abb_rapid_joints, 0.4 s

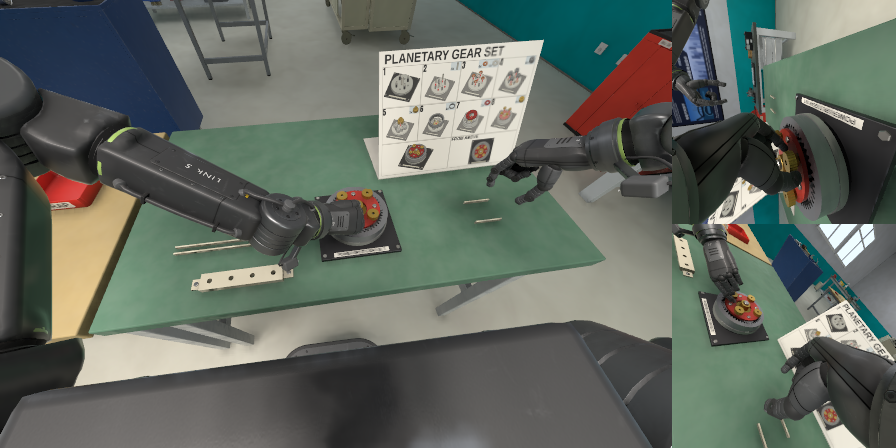R joints 124 106 -102 133 101 -74 -6, 352 -341 182, 1 0 -100, 82 58 1, 25, tips 12 13 105, 12 66 106, 5 36 62, -9 33 55, -18 33 50. L joints 109 22 -123 134 14 -41 39, 395 -65 79, 69 -15 -71, 22 97 0, 18, tips 13 -18 104, 13 -61 106, 5 -36 62, -9 -34 55, -18 -32 50. Torso joints 646. Base. Head -7 57. Camera 122 -10 482, 54 -6 -84, -12 -99 0
T_ROB_R: MoveAbsJ [124.3,105.8,-102.3,132.8,101.2,-74.1,-5.6], vmax, fine, tool0;
T_ROB_R: g_MoveTo 25.0;
T_ROB_R: Set_thumb [12.5,13.4,104.6];
T_ROB_R: Set_index [12.4,65.8,105.7];
T_ROB_R: Set_middle [5.1,36.2,62.1];
T_ROB_R: Set_ring [-8.7,33.5,55.3];
T_ROB_R: Set_little [-18.1,32.9,50.2];
T_ROB_L: MoveAbsJ [108.6,21.8,-123.2,133.9,13.8,-40.9,39.2], vmax, fine, tool0;
T_ROB_L: g_MoveTo 17.9;
T_ROB_L: Set_thumb [12.5,-18.0,104.1];
T_ROB_L: Set_index [12.6,-61.0,105.7];
T_ROB_L: Set_middle [4.9,-36.1,61.6];
T_ROB_L: Set_ring [-8.7,-34.0,54.7];
T_ROB_L: Set_little [-18.1,-32.4,49.6];
Set_torso [645.6];
Set_base [0.0,0.0,0.0];
Set_head [-6.7,56.9];

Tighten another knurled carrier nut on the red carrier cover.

T_ROB_R: MoveAbsJ [124.2,105.9,-102.5,132.8,101.1,-73.9,-5.7], vmax, fine, tool0;
T_ROB_R: g_MoveTo 25.1;
T_ROB_R: Set_thumb [12.6,13.4,104.6];
T_ROB_R: Set_index [12.4,65.9,105.7];
T_ROB_R: Set_middle [4.8,36.8,61.7];
T_ROB_R: Set_little [-17.9,32.9,50.3];
T_ROB_L: MoveAbsJ [112.8,20.3,-121.4,134.5,19.4,-44.2,41.8], vmax, fine, tool0;
T_ROB_L: g_MoveTo 17.7;
T_ROB_L: Set_thumb [13.2,-18.2,104.2];
T_ROB_L: Set_index [12.5,-60.7,105.7];
T_ROB_L: Set_middle [4.9,-36.3,62.0];
T_ROB_L: Set_ring [-8.7,-34.1,54.9];
T_ROB_L: Set_little [-17.5,-32.5,49.3];
Set_torso [646.8];
